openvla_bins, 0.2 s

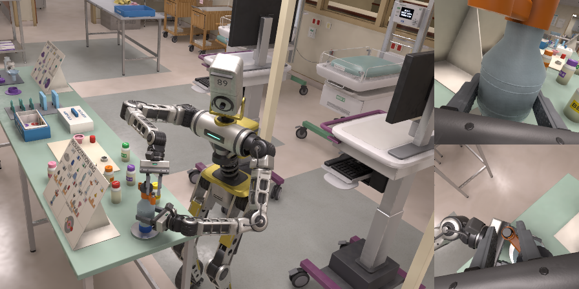R -244 183 1609, -4 99 -16, -99 -5 -11, 30. L -294 276 1710, -90 -21 39, 45 -38 81, 70. Base. Camera 1159, 10 -88 -46

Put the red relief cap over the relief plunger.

124 105 130 127 134 131 89 128 128 128 128 128 128 140 128 128 128
